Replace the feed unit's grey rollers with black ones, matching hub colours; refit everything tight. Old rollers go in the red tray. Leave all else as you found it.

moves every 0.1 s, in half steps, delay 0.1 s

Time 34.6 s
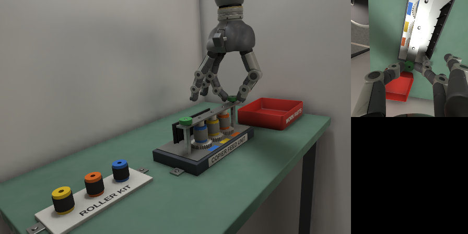C518 R534540415500600500409500542022t500476676i530595676m500521678r470595676e556429328

R502500500498396500500
R502500500498398500500
R500500500500398500500
R500500500500396500500
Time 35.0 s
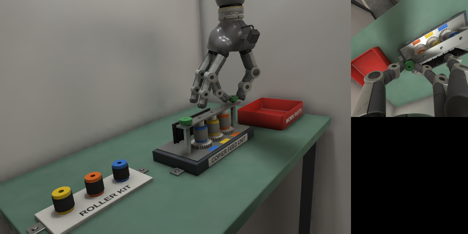C518 R535540415500600500407500463022t500477676i530595676m500521678r470595676e562428330

R502500500500398500500
R502502500500400500500
R500500498500430500500
R500496498500472500500
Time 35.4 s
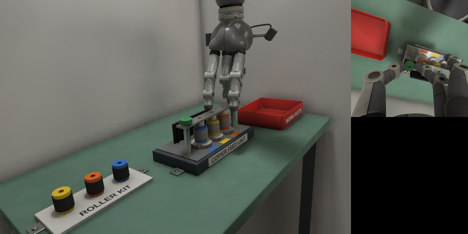C518 R535540415500600500459500409022t500477676i530595676m500521678r470595676e567428332

R500494500
R500492500
R500490500
R500488500
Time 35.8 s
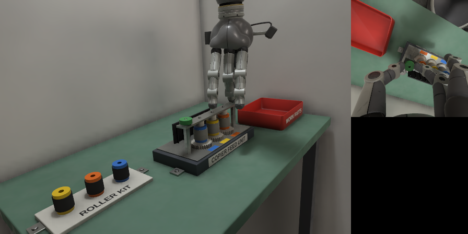C518 R535539415500600500464500407022t500477676i530595676m500521678r470595676e568428332

R500490500
hold
hold
R509500489500536500500
